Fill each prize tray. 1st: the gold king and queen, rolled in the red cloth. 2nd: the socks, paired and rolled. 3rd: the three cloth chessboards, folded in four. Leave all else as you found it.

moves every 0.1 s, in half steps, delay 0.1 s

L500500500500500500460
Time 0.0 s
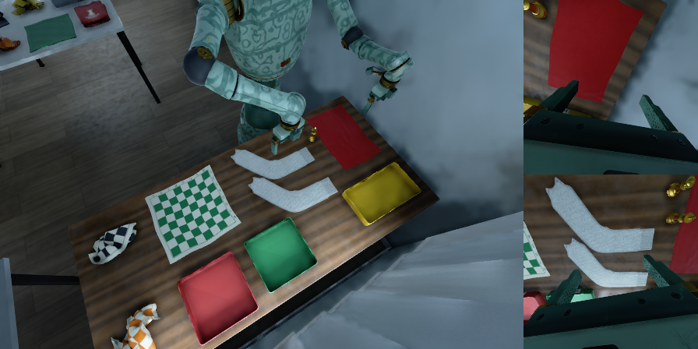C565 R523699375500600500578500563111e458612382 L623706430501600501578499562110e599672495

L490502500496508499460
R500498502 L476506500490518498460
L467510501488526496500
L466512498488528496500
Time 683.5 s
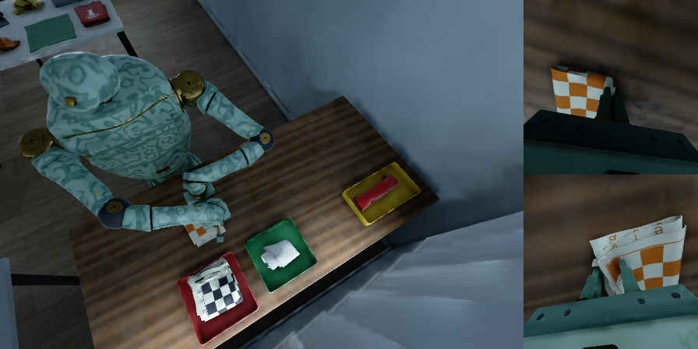C565 R451749309485599505414489450024e391670297 L437744328494600493586509550003e499687373

hold
hold
hold
hold
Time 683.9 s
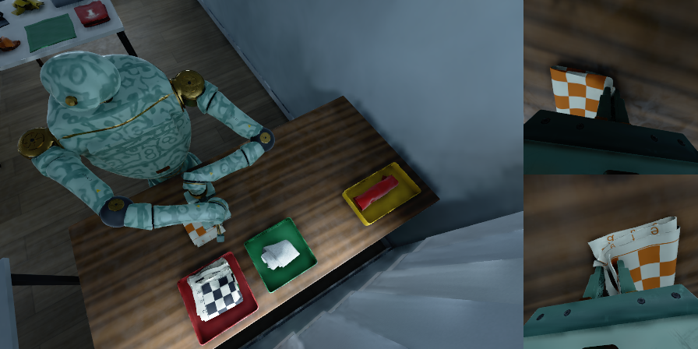C565 R450749309482598504415486450025e392670298 L437744328494600493586509550003e499687373

hold
R487508492494500509490
R482508489492500513490
R483508491494502511492
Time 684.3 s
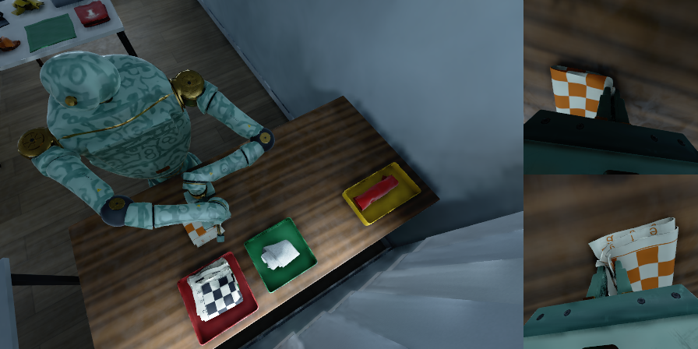C565 R449749308480598502415483450016e392670299 L437744328494600493586509550003e499687373

R487508494497502508492
R492508497499500504494
R494508497500500502495
hold
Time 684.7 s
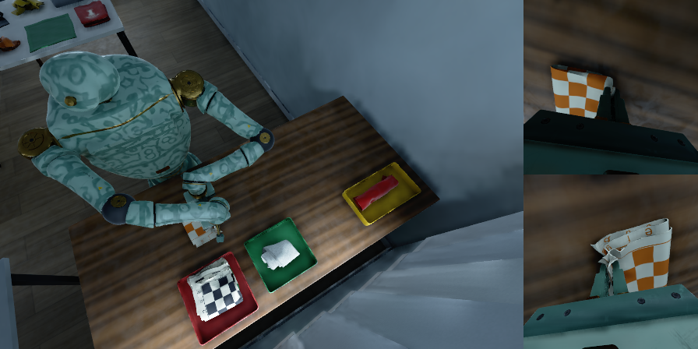C565 R448749308476597500416479451009e393669300 L436744328494600493586509550003e499687373

hold
R498502498500500498500
R498496498501500496500
R500488498503500494500
R500480500505500493500 L500496502
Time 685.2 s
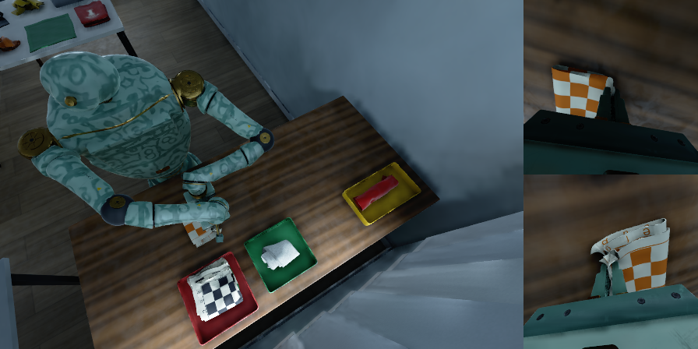C565 R447748307477597500415480451007e392668298 L437745328494600493586509550003e499687373

R500472502506500491500 L500492502
R500468502506500491500 L498488500
R500464500506500491500 L498482500
R500466500505502493500 L500478502
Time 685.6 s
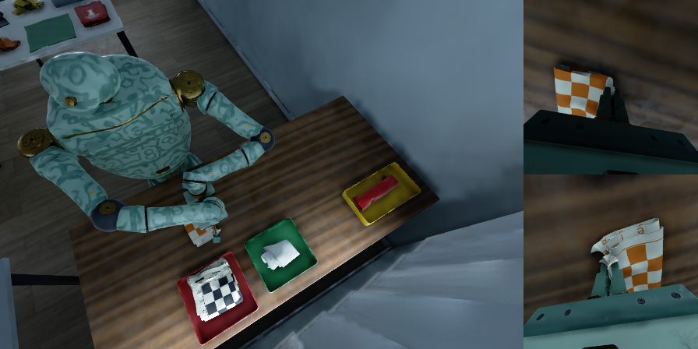C565 R447743307482598504415487450007e389665294 L437743328494600493586509550003e500686372

R500478500 L499484504
R500490500500500498500
hold
hold
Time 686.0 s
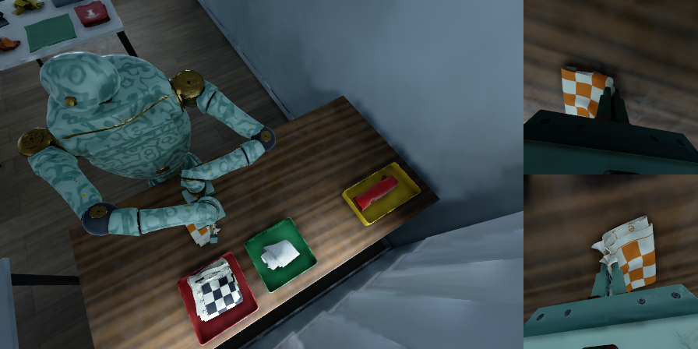C565 R447738307486599506414491450007e387662291 L437740328494600493586509550003e500684372

hold
hold
R491478490507508493500 L493480493502508490500
R485458481513516486500 L489458484501514480500
R480448472510514489500 L484448477497514481500
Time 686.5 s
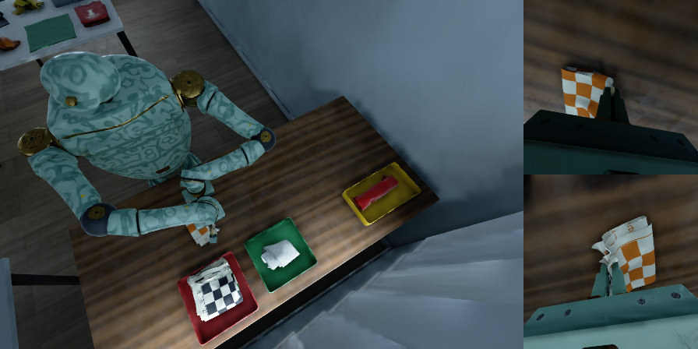C565 R447735306490599509412495453007e381661286 L436737327498600493588505547003e498680365

R480448474507510497500 L485450479494510489500
R484450475502510498500 L489452480491510494500
R483450471498512498500 L488454478490510496500
R479452468496512497500 L486454475491512494500e490472478
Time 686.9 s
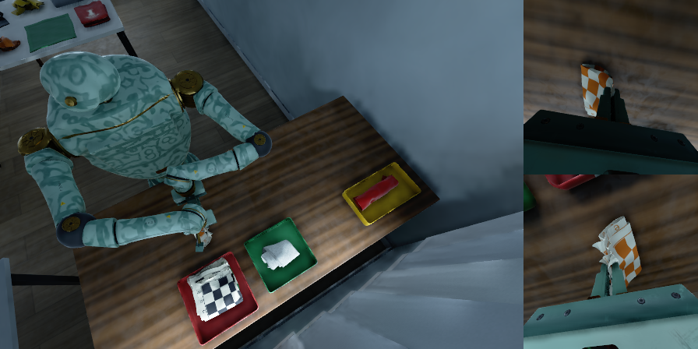C565 R443725301495599513408500461007e374655281 L433726322506599487592500539003e496671358

R479452468496512497500 L488454474491512494500e489476480
R479452468496514497500 L488454474490514496500
R479452468496514497500 L492454474489514494500
R483456469494520497500 L498460475491520494500
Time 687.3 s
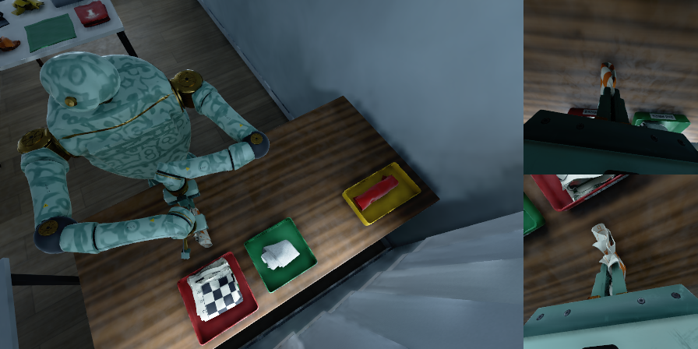C565 R439717295497599512405501468007e369650278 L431718316507598481595499532003e494667355

R487462469493526495500 L506464477493526493500
R491466470493530493500 L514468478493530493500
R491468470493532493500 L516468476491530492500
R491466470493532491500 L516468474493532491500
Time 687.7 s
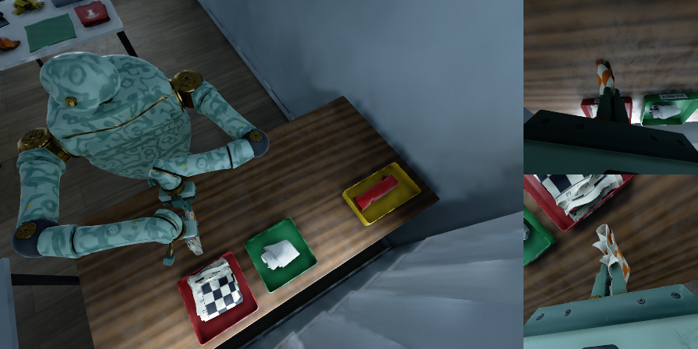C565 R435708288504600506401505488007e361645274 L433709310508596472599495512003e494663355

R491466472493530491500 L516468474494532489500e505504507
R488468474493530491500 L516468474494530489500e503506505
R490468474493532491500 L518470475494530489500
R494474473494530489500 L521474471492530488500
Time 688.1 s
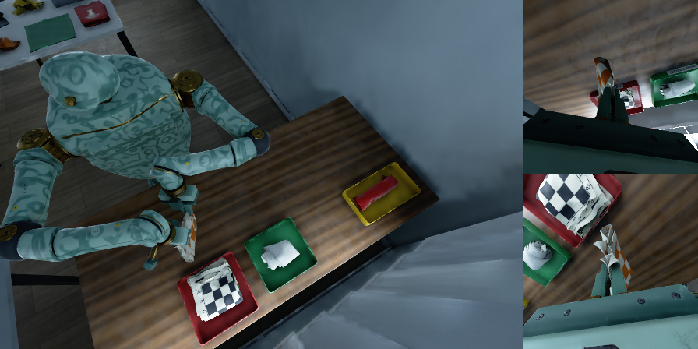C565 R434701282511599501401511508007e355642273 L435703305508594467599489492003e495663356

R499480471494530487500 L526480466492530487500
R503488470492528487500 L528486464492528487500
R505490468490528486500 L531490463490528484500
R505492470490528484500 L531492461490528484500
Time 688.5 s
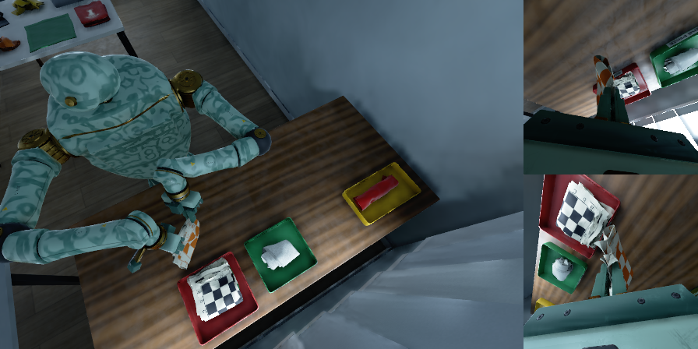C565 R433697275521597491408522531007e350641271 L441698297508591460593478469003e496667357

R507490471492528485500 L531492461491528482500
R507490473492528485500 L529492460491528482500e495530503
R507490473493528483500 L529492460491528482500
R507492473493526483500 L529492458493526481500
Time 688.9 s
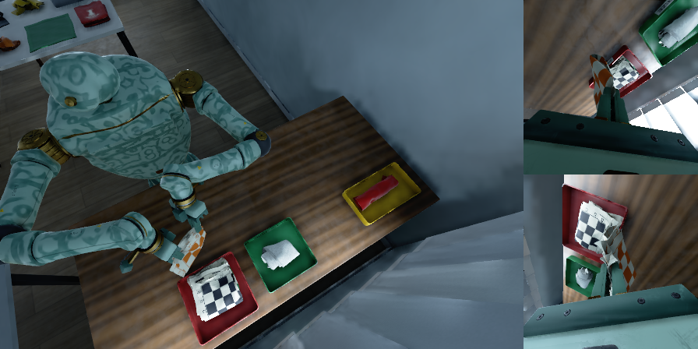C565 R435695269528594481418533546007e347642271 L446697289510588453582467454003e495671358

R507492471493526483500 L530490456493526481500
R511496469491522482500 L530496456491522480500
R516500466489516482500 L532500455487516482500
R518502463489514484500 L532502455487514484500
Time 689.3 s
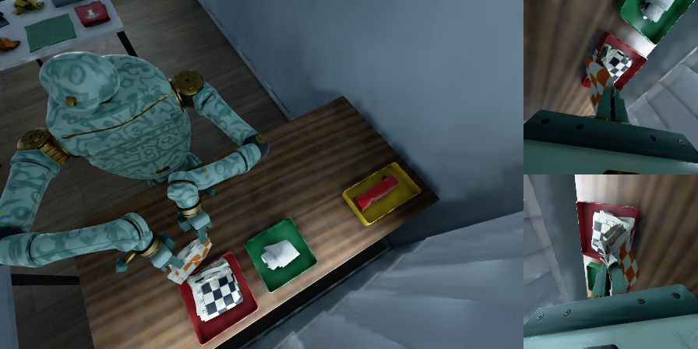C565 R437694262537588469434548558007e345645270 L453695279512583446566452442003e493676357

R520502463489514484500 L532502453489514482500
R520502465489512484500 L532502453489512482500
R518502465489512482500 L532502453487512482500
R518500463491512482500 L532502453487512482500
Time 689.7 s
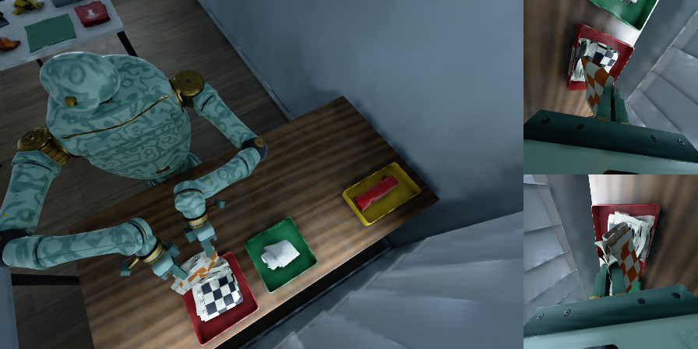C565 R442695254543580458447560560007e346649269 L460696268516577438553440440003e492679356

R520504463491512482500 L532504455489512482500
R523510461488508486500 L530512454489508484500
R523516457488502490500 L530518456488502488500
R524518455487500492500 L530522456487500492500
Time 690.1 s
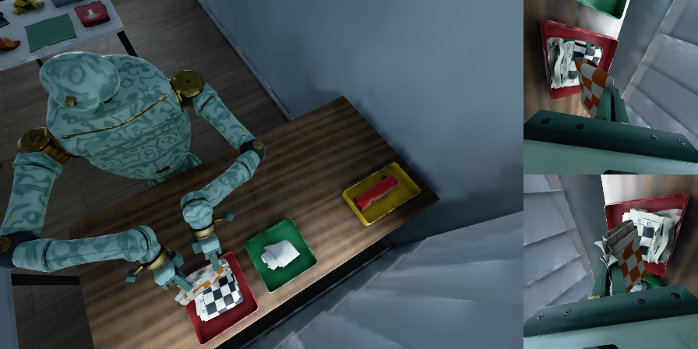C565 R447697245549571450458570558007e347654269 L466698258520570431542430442003e490681355

R523520457487500494490 L530522456485500491500
R523520457487500494500 L530522456485498491500
R523520457487500492500e519524505 L529520458487498492500
R524520455487500492500e521524506 L529520458487500492500
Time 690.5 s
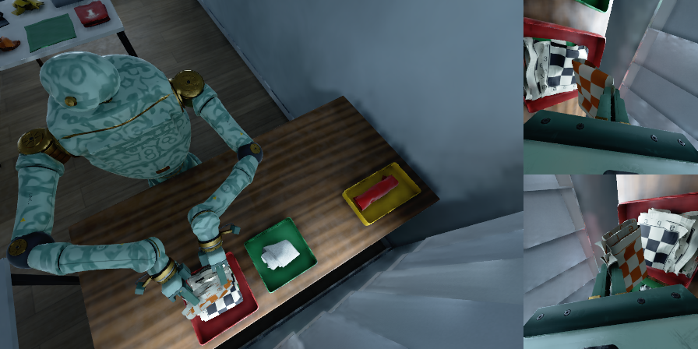C565 R452701237552565444461576552006e350659270 L471702250523563425538424448003e488683354

R523518459487500494500e521526508 L527520460487500492500
R514512476e511518506 L518514475
R503502492496500497500e504506503
hold
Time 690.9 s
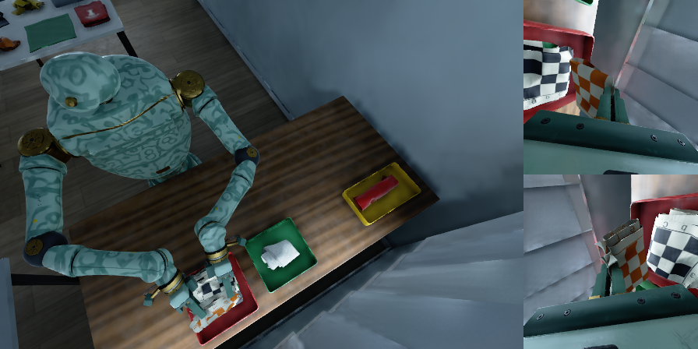C565 R456705228555558440465581546006e355664271 L475706241526556421535418454003e485684352

hold
hold
hold
L502498502
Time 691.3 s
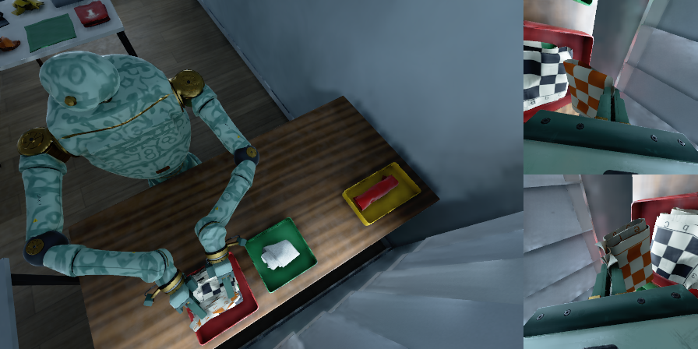C565 R456705229555558439465582546006e354664271 L475706242526556421535418454003e485684353

hold
hold
hold
hold
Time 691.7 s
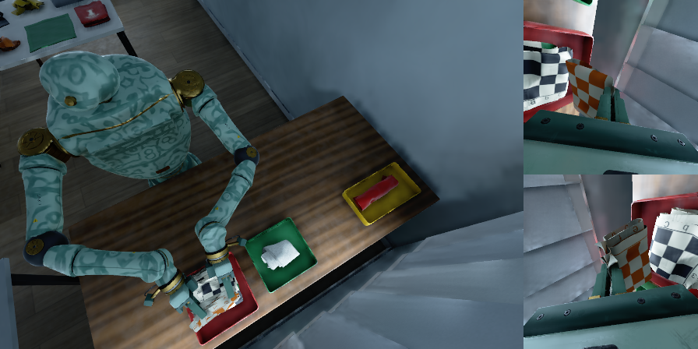C565 R456705229555558439465582546006e354664271 L475706242526556421535418454003e485684353

hold
hold
hold
hold
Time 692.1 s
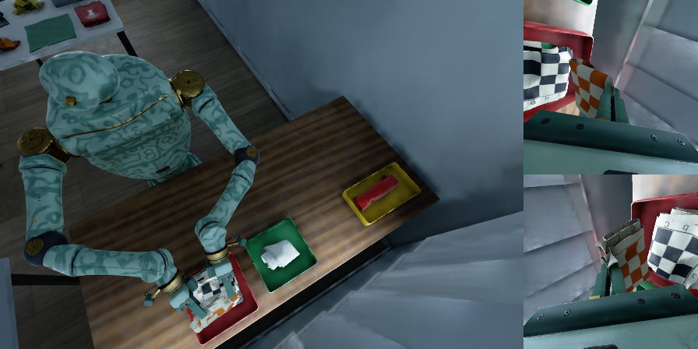C565 R456705229555558439465582546006e354664271 L475706242526556421535418454003e485684353

hold
hold
hold
hold
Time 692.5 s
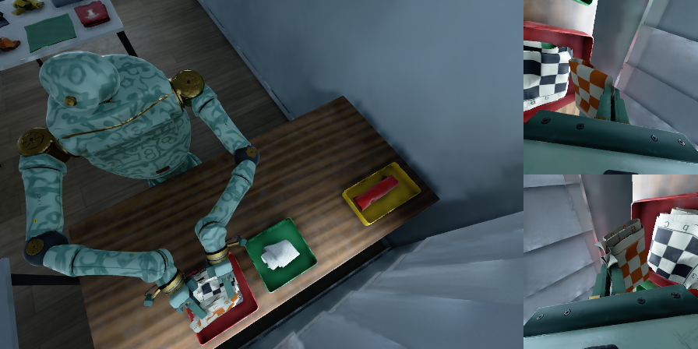C565 R456705229555558439465582546006e354664271 L475706242526556421535418454003e485684353

hold
hold
hold
hold
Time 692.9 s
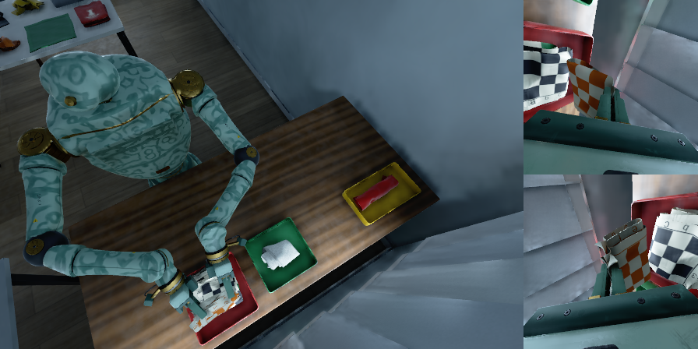C565 R456705229555558439465582546006e354664271 L475706242526556421535418454003e485684353

hold
hold
hold
hold
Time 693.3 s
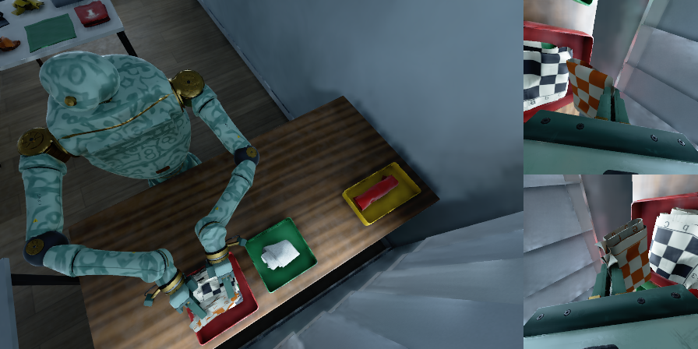C565 R456705229555558439465582546006e354664271 L475706242526556421535418454003e485684353

hold
hold
hold
hold
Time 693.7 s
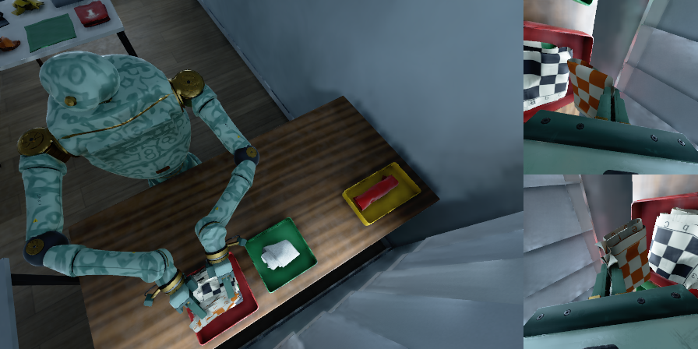C565 R456705229555558439465582546006e354664271 L475706242526556421535418454003e485684353

hold
hold
hold
hold
hold
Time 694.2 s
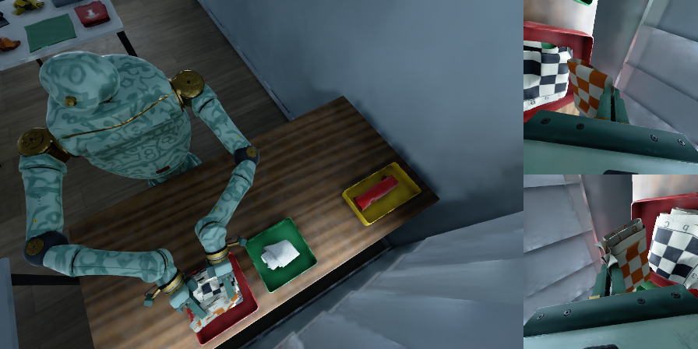C565 R456705229555558439465582546006e354664271 L475706242526556421535418454003e485684353

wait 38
R504510490498500500500 L507510493496500497500
R509522481494500497500 L513522484494500497500
R512528478494500497500 L516530478494500497500
R510528479494500497500 L514528480494500497500
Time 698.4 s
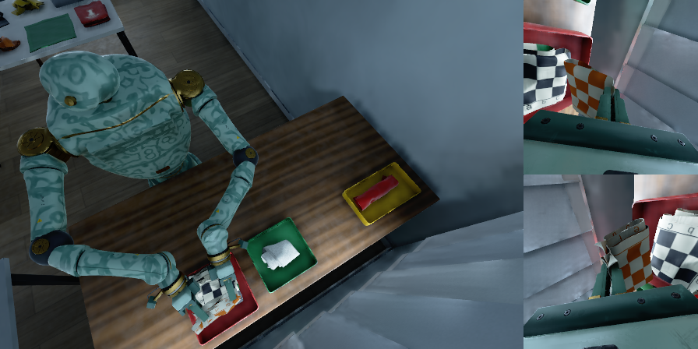C565 R458709225556556438466583544006e357667273 L477710238526553419534417456003e484686352

R506528487 L510528488
R501530492502500500500 L507530495502498500500
R498530502508500503500 L502530502506498503500
R492528509509500506500 L496528510509500506500
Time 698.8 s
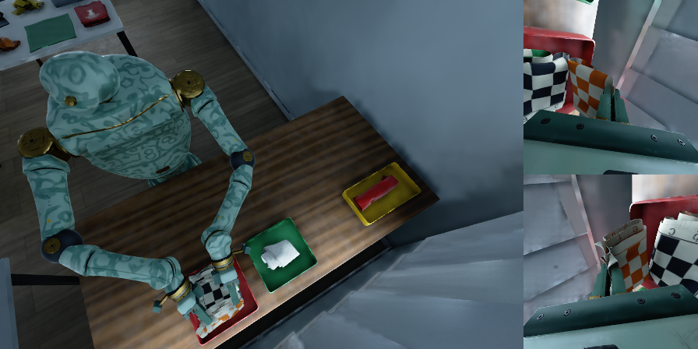C565 R459714223556556439466583544006e359671274 L478715236526553420534417456003e482687351

R489522514511500508500 L493524517513500506500
R487520518515500509500 L492520521515500507500
R486518520515500509500 L490520521515500509500
R486518520515500509500 L490520521517500509500
